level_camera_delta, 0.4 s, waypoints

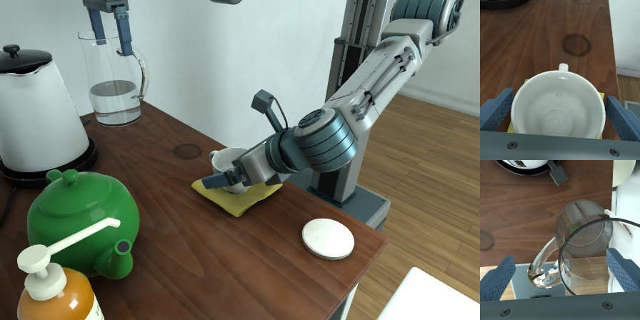R -279 195 740, 0 100 0, -71 0 71, 110. L -11 349 491, -63 59 51, 63 0 78, 110. Camera 392, 1 56 83, 100 -1 0

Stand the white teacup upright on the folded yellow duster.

R500500500 L528407478
